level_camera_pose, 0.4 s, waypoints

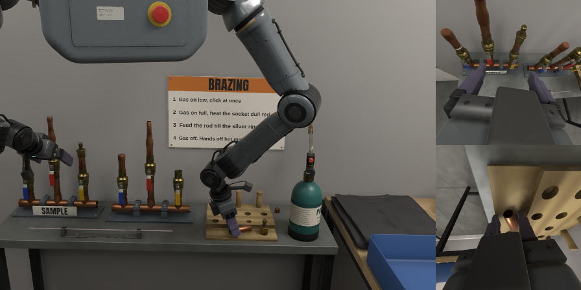R 70 684 1195, 33 94 7, -21 0 98, 40. L -496 466 1211, 14 62 77, 98 0 -18, 94. Base. Camera 1472, 1 32 95, 100 -3 0
R517671549533594507479500598040 L376617553514562577598500482094 B500500500

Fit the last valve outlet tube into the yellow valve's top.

R517671549533594507479500598003
